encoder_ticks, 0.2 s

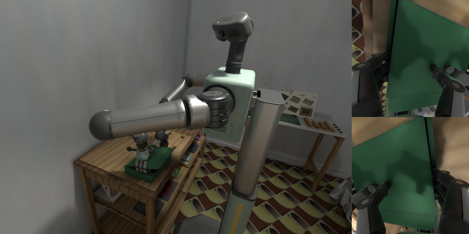R joints 79 31 -111 109 -51 -17 -98, 435 -57 94, 6 25 -97, -19 -95 -25, 86, tips 0 -53 145, 23 51 147, 0 51 147, -23 53 147. L joints 82 36 -116 110 -48 -14 -103, 435 92 94, 4 -25 -97, 16 -95 26, 85, tips 0 53 145, 23 -51 147, 0 -50 147, -23 -51 146. Torso joints 864. Base. Camera -17 778 798, 34 -84 -43, -91 -40 6
2943,2405,782,3283,1463,1859,936,86,0,-53,145,23,51,147,0,51,147,-23,53,147,2980,2457,730,3302,1504,1890,878,85,0,53,145,23,-51,147,0,-50,147,-23,-51,146,864,0,0,2048

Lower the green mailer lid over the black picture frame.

2942,2407,783,3283,1468,1860,932,81,0,-52,145,23,52,147,0,46,147,-23,47,147,2977,2456,732,3300,1504,1891,877,83,0,51,145,23,-51,147,0,-50,146,-23,-45,147,864,0,0,2048
